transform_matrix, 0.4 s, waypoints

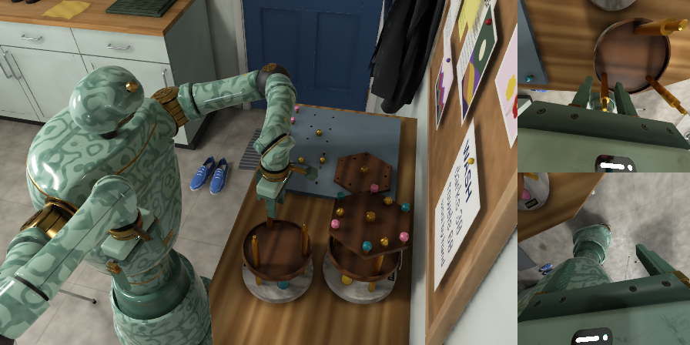R 273 -200 245, 0 0 -100, 0 -100 0, 110. L 468 86 199, 0 0 -100, -3 -100 0, 40. Base. Camera 744 -541 1016, -32 63 -71, 91 41 -5
right matrix: 1.000 0.000 -0.001 0.273 0.000 -1.000 0.000 -0.200 -0.001 0.000 -1.000 0.245; gripper: 0.110
left matrix: 1.000 -0.027 -0.003 0.468 -0.027 -1.000 0.000 0.086 -0.003 0.000 -1.000 0.199; gripper: 0.040
base: 0.000 0.000 0.000

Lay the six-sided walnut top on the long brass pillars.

right matrix: 1.000 0.000 -0.001 0.274 0.000 -1.000 0.000 -0.200 -0.001 0.000 -1.000 0.245
left matrix: 0.999 -0.028 0.032 0.538 -0.028 -1.000 -0.007 0.172 0.032 0.006 -0.999 0.219
